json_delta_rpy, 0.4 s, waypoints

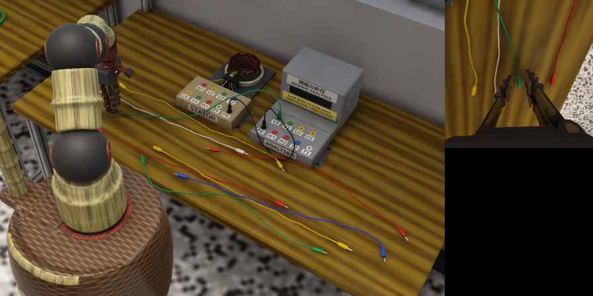R 564 431 49, 0 -1 -100, -98 -21 1, 28. Base. Camera -552 -735 1511, 57 37 -73, 55 -84 1

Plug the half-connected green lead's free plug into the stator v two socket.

{"arm": {"position": {"x": -0.5, "y": 0.4, "z": -0.8}, "rotation": {"roll": 0.0, "pitch": 0.1, "yaw": 1.0}}, "base": {"forward": -0.1, "left": 0.1, "turn_left": 0.0}}
